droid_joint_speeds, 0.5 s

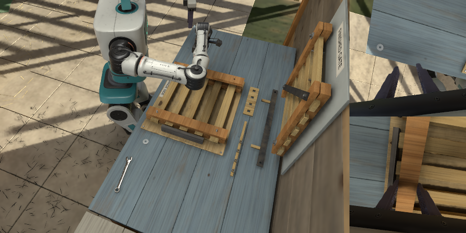R joints 86 20 -86 102 85 -93 105, 416 -38 78, 3 -1 -100, -40 -92 0, 49. L joints 86 72 -78 117 93 -98 46, 389 330 128, 0 0 -100, 0 -100 0, 48. Torso joints 360. Base. Camera 234 -1024 1023, 3 58 -81, 100 -4 0

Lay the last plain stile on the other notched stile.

[-0.03, -0.01, -0.02, -0.01, -0.03, 0.03, 0.00, 0.70, 0.00, 0.00, 0.00, 0.00, 0.00, 0.00, 0.00, 0.62, 0.000, 0.000, 0.000, 0.000]
